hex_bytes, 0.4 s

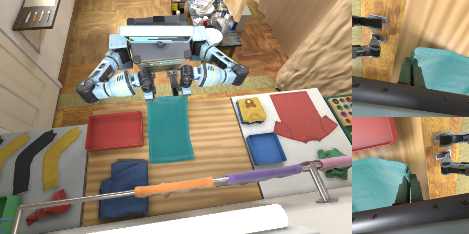R -144 912 557, 1 100 -4, -16 4 99, 5. L 74 913 594, 0 100 -3, 17 -3 -99, 3. Base. Camera 1835, 2 90 43, 100 -2 0

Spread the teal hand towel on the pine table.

8029537E464C7F8803FFF8076AA7E59BD80A7FCFFF800800800
